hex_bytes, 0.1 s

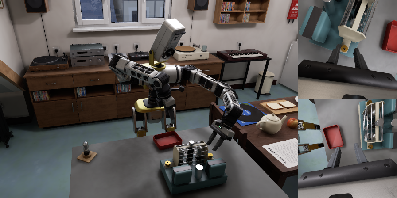R 115 587 939, 27 96 10, 35 0 -94, 38. L 332 727 875, -45 87 -20, -41 0 91, 38. Base. Camera 856, 1 47 88, 100 -1 0

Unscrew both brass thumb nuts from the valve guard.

7588E38AE7658559D1A737F17F9837800800800A8B800800800
